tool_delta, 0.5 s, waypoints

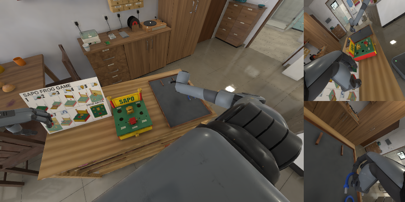R 250 644 626, 27 96 3, 18 -8 98, 0, tips 16 38 107, 25 54 109, 6 44 66, -13 42 59. L -469 440 176, 1 100 -1, -73 0 -68, 35, tips 17 -21 123, 26 -72 125, 6 -73 124, -15 -73 121. Base. Head -33 54. Camera 1597, 0 81 59, 100 0 0

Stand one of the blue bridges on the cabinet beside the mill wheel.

R563408413461483494500t503510495i499489493m500501499r500501498 L501500500t500500500i500500500m500500500r500500500 B500500500 E500500
